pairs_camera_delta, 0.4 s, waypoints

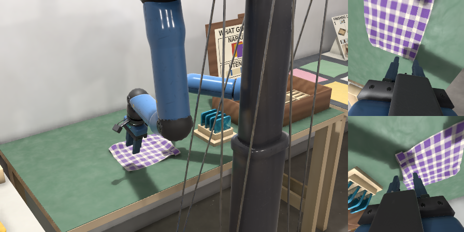R -8 54 1718, -10 83 56, -94 10 -32, 38. L -155 116 1610, -14 78 60, 57 57 -60, 38. Base. Camera 1678, -1 -91 -42

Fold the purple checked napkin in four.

R: position x=-18 y=-21 z=+11 rotation rx=-6.0 ry=+11.2 rz=+2.3 grip=+6 | L: position x=-16 y=-30 z=+24 rotation rx=-10.7 ry=+3.4 rz=-6.8 grip=+6 | base forward=+0 left=+0 turn_left=+0.0
